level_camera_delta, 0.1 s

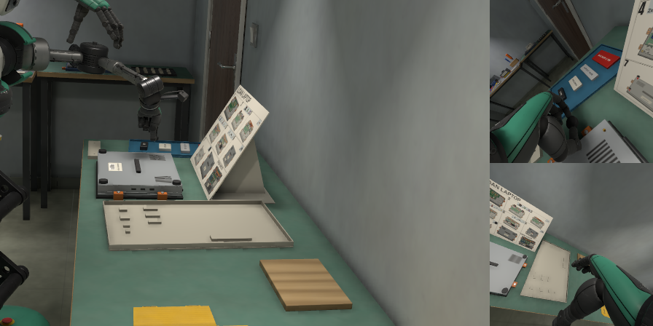R -347 215 1729, 0 100 0, 100 0 -6, 96, tips 15 -12 123, 21 106 124, 4 106 125, -13 107 122, -28 104 102. L -249 582 2224, 0 100 0, 7 0 -100, 10, tips 18 -29 107, 18 -63 108, 6 -45 62, -10 -42 56, -22 -42 51. Base. Camera 658, 2 27 96, 100 -8 0

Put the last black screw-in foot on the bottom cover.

R500500500500500500500 L526500483500464500490t501492496i502509496m500501501r500500500l500500500 B500500500
